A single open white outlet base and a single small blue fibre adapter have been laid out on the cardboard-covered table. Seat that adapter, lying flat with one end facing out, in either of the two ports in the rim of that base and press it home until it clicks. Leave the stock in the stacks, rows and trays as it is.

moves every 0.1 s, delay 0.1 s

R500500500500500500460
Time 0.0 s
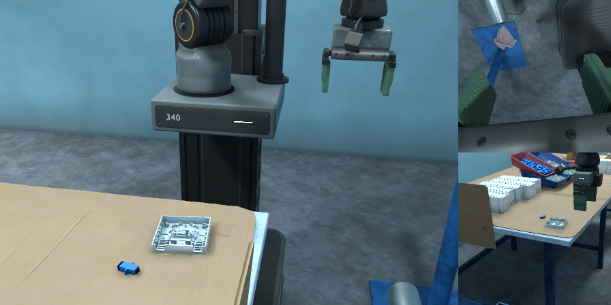C524 R556557448500600500402500518094e507470507

R493502496
R483504488500501500500
R471507480500502500500
R462510475500503500500
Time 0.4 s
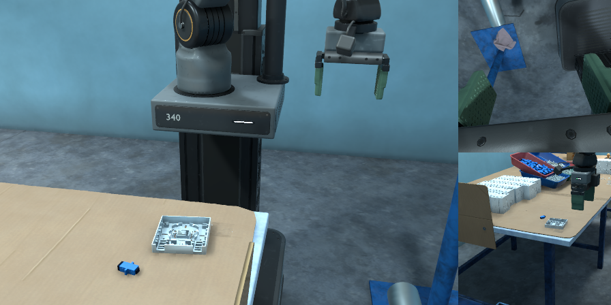C524 R551559445500600500402500519091e506470506

R457512472
R456513471500502500500
R456513471500503500500
R456512471499503501500
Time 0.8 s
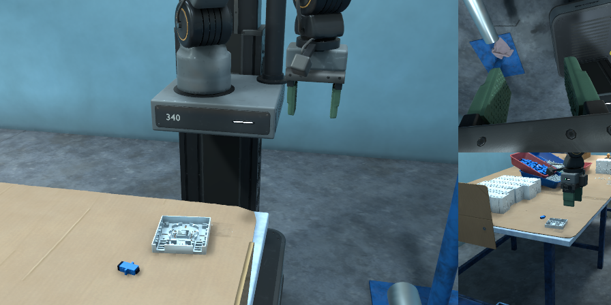C524 R533564433500600501403500523055e501472500

R456513471499503501500
R457513471500503500500
R457514471500503500500
R457514471499503501500
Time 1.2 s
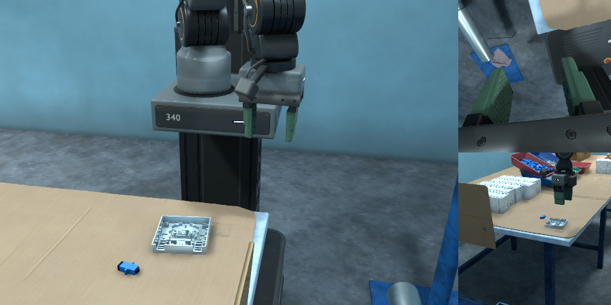C524 R514570420500600501404500527054e496475492

R457514471499503501500
R457515471500504500500
R458516472500504500500
R458517472499503500500
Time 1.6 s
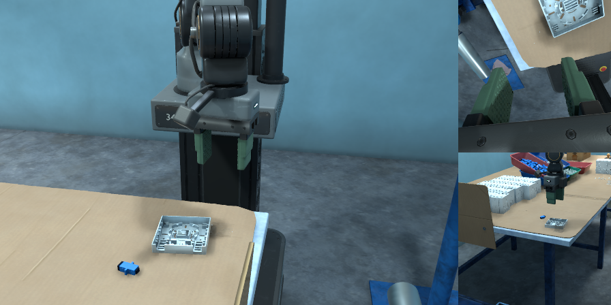C524 R496576408500600501405500532054e489482482

R458518472499502501500
R458519472500502501500
R459521472500503500500
R460523473499503500500
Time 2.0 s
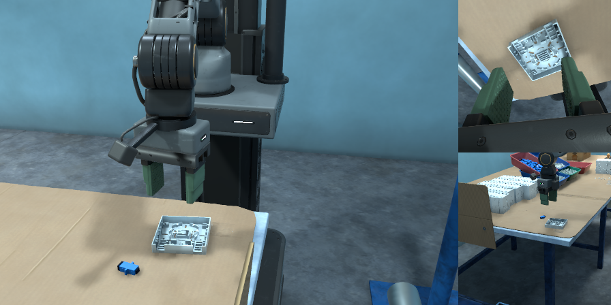C524 R478584396500600501406500535054e481493472

R465525476499502500500
R473525481
R482522487499501501500
R491518492
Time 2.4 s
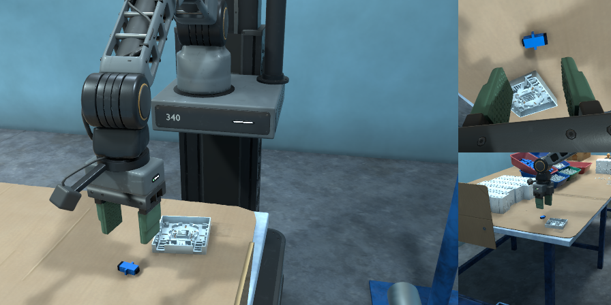C524 R464595387500600501407500538054e474508464

R497511496
R499505499500500500500
hold
hold
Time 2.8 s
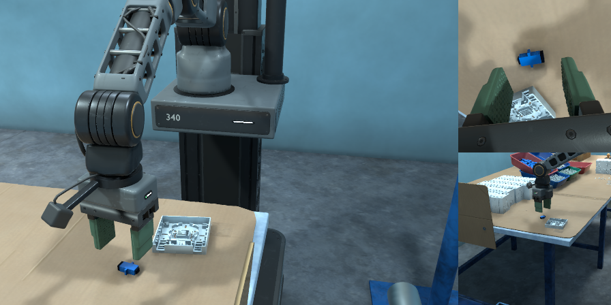C524 R462599386500600500408500538054e472513462

R501501500
R502509499
R503517499
R503519499
R501515499
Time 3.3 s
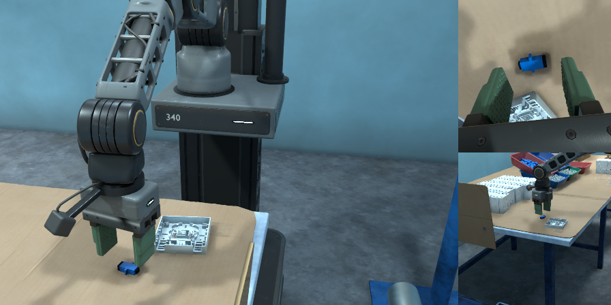C524 R463603385500600500408500538054e473516461

R500509500
R500504500500500500472
R500501500
R500501500
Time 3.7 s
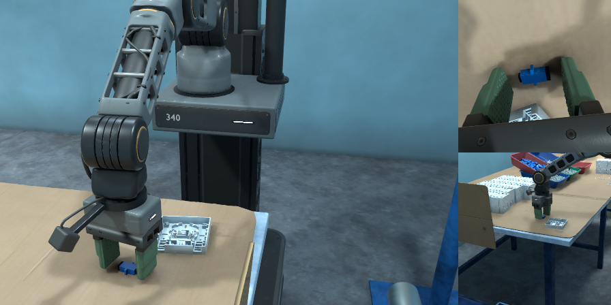C524 R463607385500600500408500538054e473519460

R500501500
hold
hold
hold
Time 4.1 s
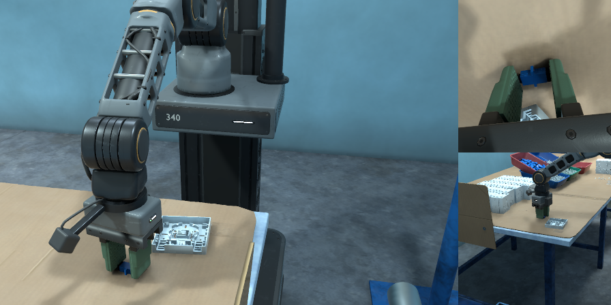C524 R463607385500600500408500538032e473519460

hold
R500500500500500500491
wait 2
R500493501500505500500
R501486502500511500500
R504480506500520500500
R508480511500528500500
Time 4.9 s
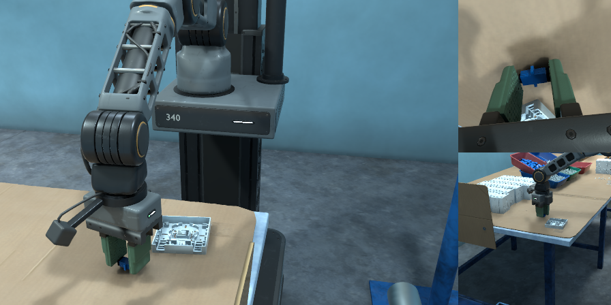C524 R463604386500600500411500545031e473517461

R511483516500534500500
R513489519500537500500
R515496520500538499500
R515502521500538499500
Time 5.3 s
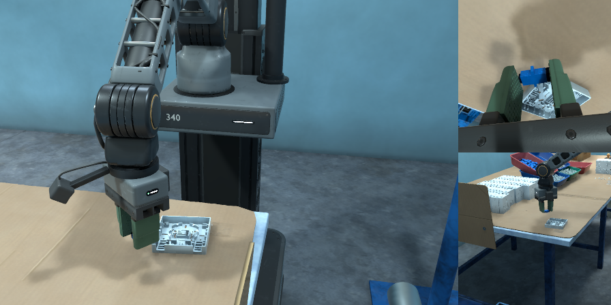C524 R468598392499600500442500582031e475505465

R512506518500536500500
R510509514501532500500
R506509508501524500500
R502508504500515500500
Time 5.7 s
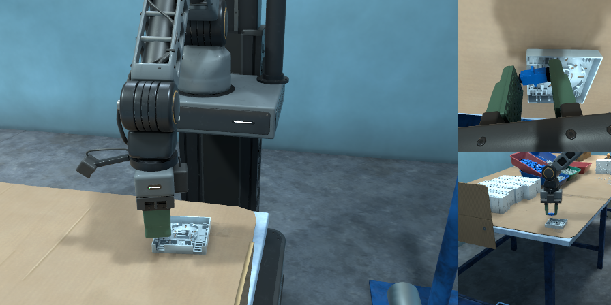C524 R473600399500600500491500600031e478499468

R501505502500507500500
hold
hold
hold
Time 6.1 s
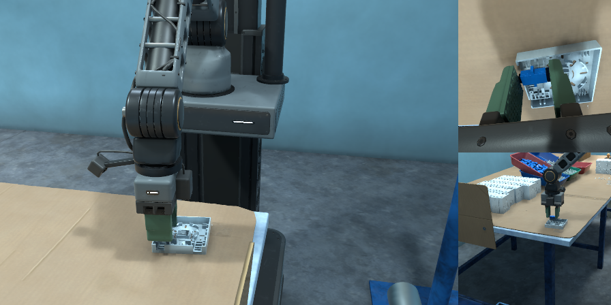C524 R474602401500600500506500600031e478500468

R499501500
R499503500
R499504500
R499503500
R499502500
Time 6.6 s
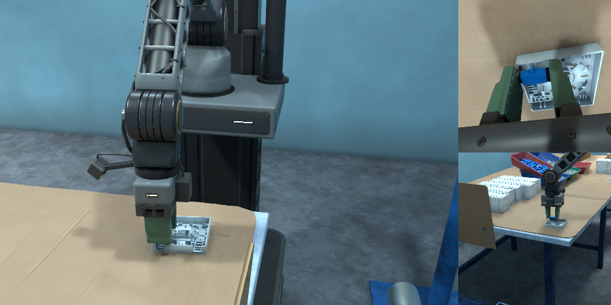C524 R474603401500600500505500600031e478501467

hold
R499501500
hold
R500501500
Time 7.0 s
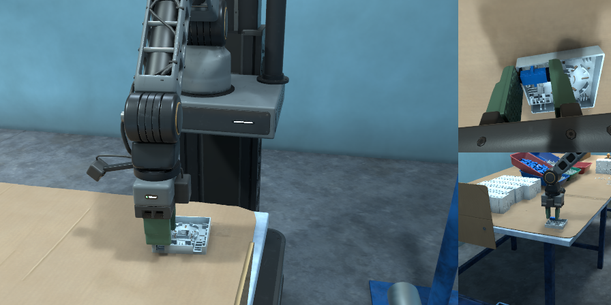C524 R473604401500600500505500600031e478501467

hold
R501500500
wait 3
R500501500
hold
R500501501
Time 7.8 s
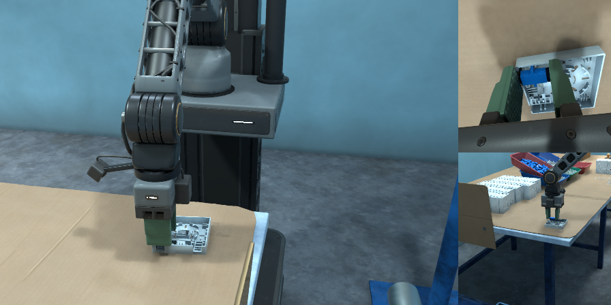C524 R473604401500600500505500600031e478501467

R500501501
hold
R499501499
hold
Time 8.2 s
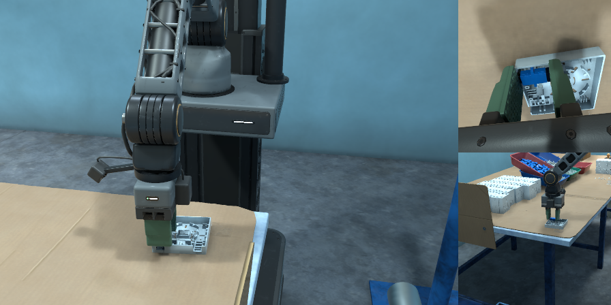C524 R474604401500600500505500600031e478501467

R500501500
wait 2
R500500500500500500510
R500500500500501500508
hold
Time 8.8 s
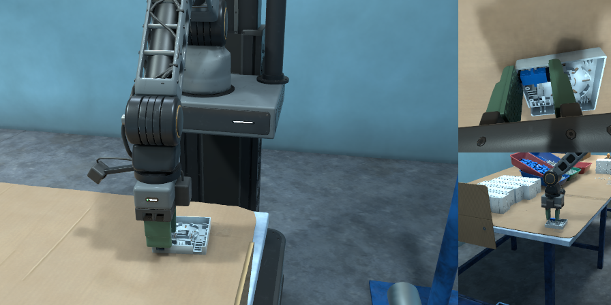C524 R473605401500600500505500600031e478502467

hold
hold
hold
R500499500
R500498500
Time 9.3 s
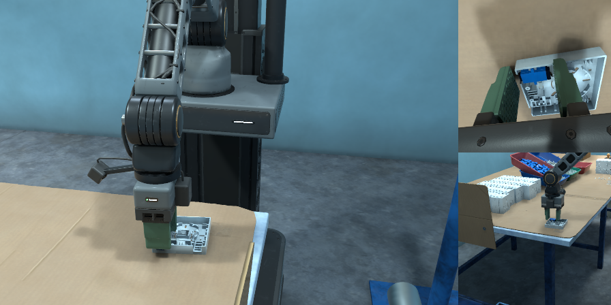C524 R473605401500600500506500600039e478502467

R501497500500500500475
R504498500
R506499500
R506500500
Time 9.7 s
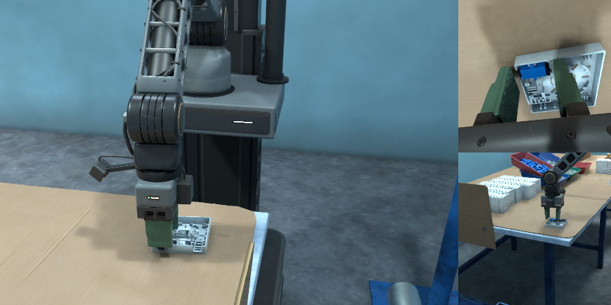C524 R475604401500600500506500600038e478501467

R504500500
hold
hold
R500500500500499500486
